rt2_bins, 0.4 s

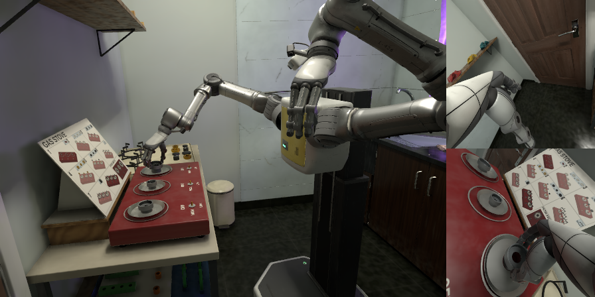R 693 -237 118, 9 -13 -99, 82 57 0, 53, tips 13 15 134, 26 84 135, 7 84 135, -11 47 60. L 343 480 407, 0 0 -100, -71 -70 0, 104, tips 9 10 133, 25 -112 135, 6 -113 135, -11 -113 131. Base. Camera 643 1016 535, -21 -94 -28, -97 23 -4

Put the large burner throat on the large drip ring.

0 130 125 122 147 142 129 160 128 128 128 128 128 128 128 128 128 128 128 128 128 128 128 128 128 128 0 128 128 128 128 128 128 128 128 128 128 128 128 128 128 128
